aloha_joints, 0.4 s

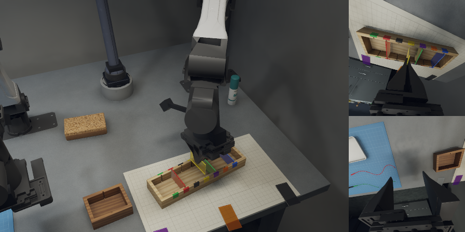R joints 0 25 75 80 87 -3, 397 -293 114, -1 5 -100, -5 100 5, 75. L joints 32 26 84 57 98 40, 405 81 61, 25 0 -97, -16 99 -4, 1. Camera 871 -176 656, -69 30 -66, 39 92 0
[0.552, 0.462, 1.464, 0.999, 1.705, 0.700, 0.01, 0.002, 0.434, 1.311, 1.404, 1.523, -0.046, 1.00]

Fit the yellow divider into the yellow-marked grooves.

[0.552, 0.468, 1.464, 0.999, 1.714, 0.700, 0.00, 0.002, 0.434, 1.311, 1.404, 1.523, -0.046, 1.00]
